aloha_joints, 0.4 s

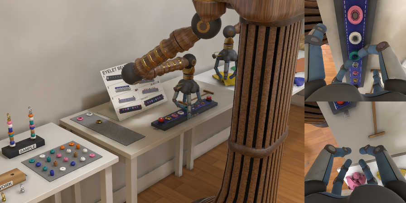R joints 107 90 -122 137 65 -69 103, 318 -497 146, 0 0 -100, 37 -93 0, 42, tips 0 -31 179, 31 1 179, 0 31 179, -31 0 179. L joints 17 54 -108 116 50 -91 -37, 362 -102 45, 0 0 -100, 78 62 0, 29, tips 0 25 163, 115 0 177, 0 -24 163, -118 0 177. Torso joints 480. Base. Camera -726 1727 942, 55 -75 -38, -81 -59 1
[0.300, 0.943, -1.893, 2.022, 0.875, -1.597, -0.651, 0.15, 0.000, 0.025, 0.163, 0.115, 0.000, 0.177, 0.000, -0.024, 0.163, -0.118, 0.000, 0.177, 1.866, 1.575, -2.133, 2.395, 1.135, -1.198, 1.804, 0.21, 0.000, -0.031, 0.179, 0.031, 0.001, 0.179, 0.000, 0.031, 0.179, -0.031, 0.000, 0.179, 0.480, 0.000, 0.000, 0.000]

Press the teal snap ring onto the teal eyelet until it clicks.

[0.305, 0.937, -1.906, 2.008, 0.859, -1.578, -0.659, 0.07, 0.000, 0.018, 0.159, 0.115, 0.000, 0.177, 0.000, -0.014, 0.157, -0.117, 0.000, 0.177, 1.866, 1.575, -2.132, 2.396, 1.135, -1.199, 1.804, 0.21, 0.000, -0.030, 0.178, 0.031, 0.001, 0.179, 0.000, 0.031, 0.179, -0.030, 0.000, 0.179, 0.480, 0.000, 0.000, 0.000]
